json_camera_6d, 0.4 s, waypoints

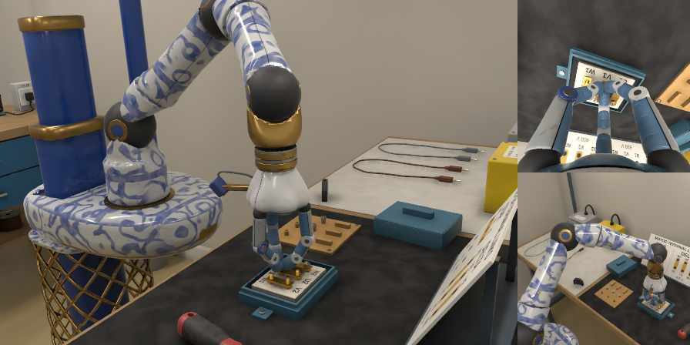R 33 133 740, 5 95 30, 71 -25 66, 1, tips 0 -8 146, 8 4 146, -7 5 145. Base. Camera 402, -5 -95 -31
{"arm": {"position": [0.033, 0.133, 0.740], "rotation": [-0.706, -0.178, 0.686, 0.706, -0.249, 0.663], "gripper": 0.001, "thumb": [0.000, -0.008, 0.146], "index": [0.008, 0.004, 0.146], "middle": [-0.007, 0.005, 0.145]}, "base": [0.000, 0.000, 0.000]}

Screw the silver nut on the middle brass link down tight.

{"arm": {"position": [0.034, 0.137, 0.742], "rotation": [0.075, -0.303, 0.950, 0.996, -0.023, -0.086], "gripper": 0.000, "thumb": [0.000, -0.002, 0.144], "index": [-0.001, -0.001, 0.141], "middle": [-0.001, 0.000, 0.142]}, "base": [0.000, 0.000, -0.001]}
